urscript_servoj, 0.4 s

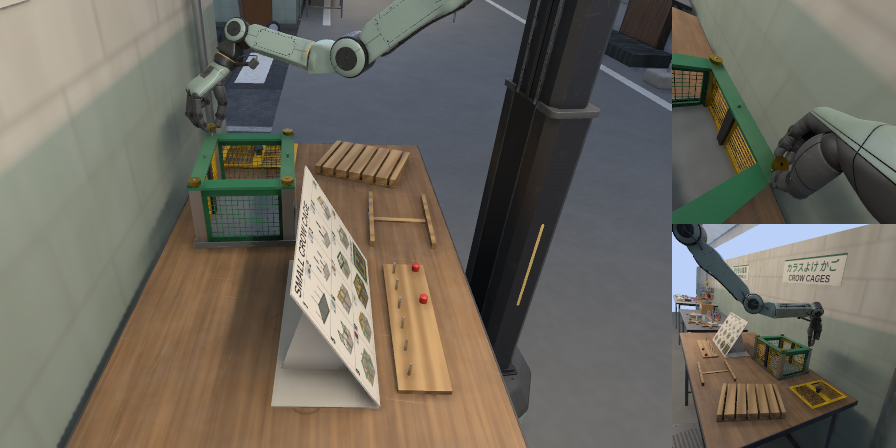R joints 32 43 55 32 -80 -60, 729 -271 212, 0 0 -100, 89 46 0, 20, tips 19 35 149, 31 74 150, 8 75 150, -13 52 67. Torso joints 744. Base. Camera 559 1072 737, -13 -83 -55, -99 13 3
servoj([0.5623, 0.7532, 0.9673, 0.5590, -1.3889, -1.0497])
rq_move(210)
set_thumb([0.019, 0.035, 0.149])
set_index([0.031, 0.074, 0.150])
set_middle([0.008, 0.075, 0.150])
set_ring([-0.013, 0.052, 0.067])
set_torso([0.744])
set_base([0.000, 0.000, 0.0000])

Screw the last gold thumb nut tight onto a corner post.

servoj([0.5630, 0.7515, 0.9495, 0.5613, -1.3719, -1.0605])
rq_move(243)
set_thumb([0.021, 0.054, 0.143])
set_index([0.029, 0.064, 0.147])
set_middle([0.007, 0.066, 0.146])
set_base([0.000, 0.000, 0.0001])
